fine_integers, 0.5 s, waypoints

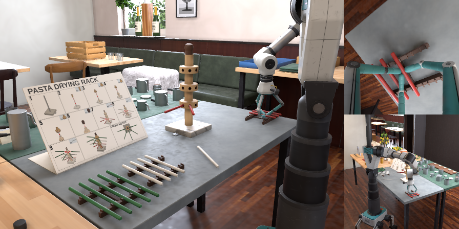R 136 -493 -5, -5 -11 -99, 100 7 -6, 8, tips 0 -8 168, 14 8 168, -7 4 168. Base. Camera 172 1029 470, 27 -92 -29, -96 -28 -1
13597,-49251,-540,21061,22767,-1835,795,0,-762,16819,1366,761,16791,-696,370,16799,0,0,0

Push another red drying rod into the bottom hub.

13617,-49214,-593,21062,22767,-1836,0,0,-41,16356,461,203,16277,216,-119,16269,12,-5,3
